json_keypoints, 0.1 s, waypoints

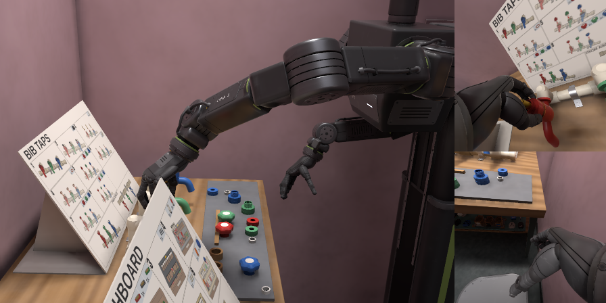R 207 -198 -25, -3 54 -84, 84 -44 -31, 81, tips 13 -10 103, 18 89 104, 3 90 105, -11 90 102, -24 88 86. L 612 168 127, -1 0 -100, -94 -34 1, 27, tips 13 -19 104, 21 -58 105, 5 -59 104, -8 -33 51, -18 -33 46. Camera 573 1099 570, -11 -94 -33, -99 10 3
{"right": {"points": [209.8, -263.1, 76.2, 164.3, -175.9, -8.9, 248.8, -220.6, -40.4], "thumb": [12.6, -10.4, 103.3], "index": [17.7, 89.0, 104.3], "middle": [3.3, 89.6, 105.3], "ring": [-10.5, 89.9, 102.2], "little": [-23.7, 87.8, 85.8]}, "left": {"points": [612.8, 168.0, 247.0, 589.9, 159.8, 127.2, 634.3, 175.8, 126.9], "thumb": [12.9, -18.7, 104.3], "index": [20.8, -57.7, 105.1], "middle": [5.5, -59.4, 104.4], "ring": [-8.2, -33.4, 50.9], "little": [-17.6, -33.2, 46.1]}}

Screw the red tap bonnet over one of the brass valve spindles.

{"right": {"points": [210.4, -261.8, 76.6, 164.8, -174.9, -8.8, 249.4, -219.5, -40.1]}, "left": {"points": [613.4, 168.8, 246.6, 598.4, 177.1, 126.8, 626.1, 160.6, 126.5], "thumb": [15.8, -47.7, 93.4], "index": [18.5, -44.2, 101.0], "middle": [5.2, -47.8, 100.4], "ring": [-8.2, -33.9, 48.6], "little": [-17.5, -33.7, 44.1]}}
